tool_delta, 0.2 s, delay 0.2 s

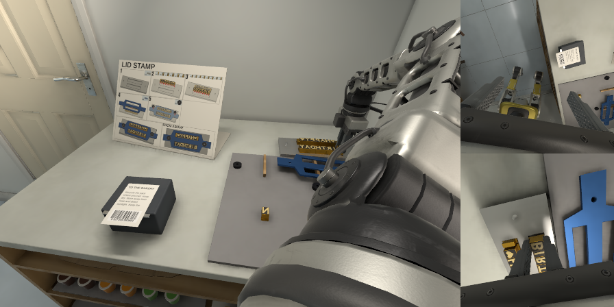R 370 377 572, 0 100 0, -12 0 -99, 21. L -271 5 155, 0 100 0, 58 0 82, 110. Base. Head -55 35. Camera 1280, 0 58 82, 100 0 0

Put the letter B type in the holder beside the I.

R500499505500500500491 L500500500 B500500500
